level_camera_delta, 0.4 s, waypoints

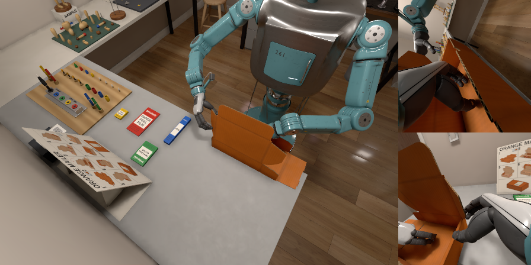R 28 740 542, 66 60 -45, -56 -1 -83, 47, tips 15 17 125, 21 80 126, 4 77 125. L 185 835 466, -26 91 -32, 83 5 -55, 46, tips 13 -16 124, 20 -76 125, 4 -77 125. Base. Camera 853, -4 83 55, 100 5 0

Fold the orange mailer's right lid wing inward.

R545496483505518504497t500500500i500494499m500499500 L501509499501500500499t504498501i501498501m500500500 B500500500
